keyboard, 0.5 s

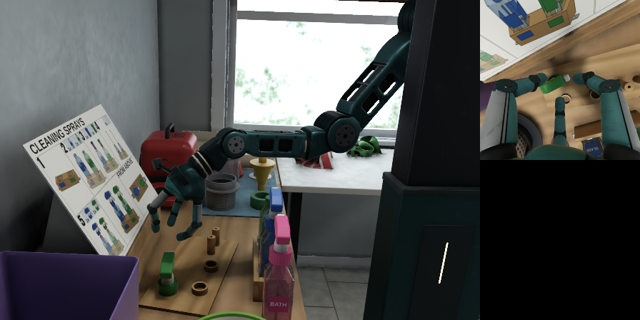R -146 450 895, -34 94 1, 80 28 53, 48, tips 0 -33 152, 28 16 152, -28 16 152. Base. Camera 602, 1 30 95, 100 -3 0

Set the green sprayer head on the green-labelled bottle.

> f27 w1 z2
